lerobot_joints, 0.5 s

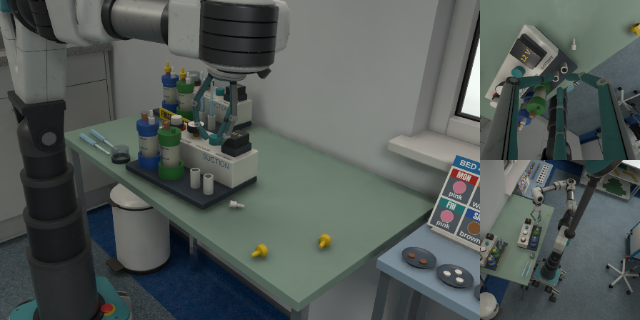R joints 99 77 -102 126 -83 86 24, 323 -259 965, -12 10 -99, -91 -41 7, 28, tips 0 -20 199, 18 11 200, -17 10 200. Torso joints 378. Base. Camera -241 -1096 1394, 55 72 -44, 80 -59 3
{"j1.pos": 99.0, "j2.pos": 77.0, "j3.pos": -102.2, "j4.pos": 125.5, "j5.pos": -82.7, "j6.pos": 85.5, "j7.pos": 23.5, "grip.pos": 16, "thumb_x.pos": 0.0, "thumb_y.pos": -20.4, "thumb_z.pos": 199.3, "index_x.pos": 17.6, "index_y.pos": 10.7, "index_z.pos": 199.8, "middle_x.pos": -17.5, "middle_y.pos": 10.2, "middle_z.pos": 199.5, "t1.pos": 377.9, "forward.pos": 0.0, "left.pos": 0.0, "turn_left.pos": 0.0}

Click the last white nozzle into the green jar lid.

{"j1.pos": 88.1, "j2.pos": 81.3, "j3.pos": -108.1, "j4.pos": 114.9, "j5.pos": -88.6, "j6.pos": 73.6, "j7.pos": 13.5, "grip.pos": 16, "thumb_x.pos": 0.0, "thumb_y.pos": -20.5, "thumb_z.pos": 199.2, "index_x.pos": 17.7, "index_y.pos": 10.6, "index_z.pos": 199.8, "middle_x.pos": -17.2, "middle_y.pos": 10.4, "middle_z.pos": 199.4, "t1.pos": 380.8, "forward.pos": 0.0, "left.pos": 0.0, "turn_left.pos": 0.0}
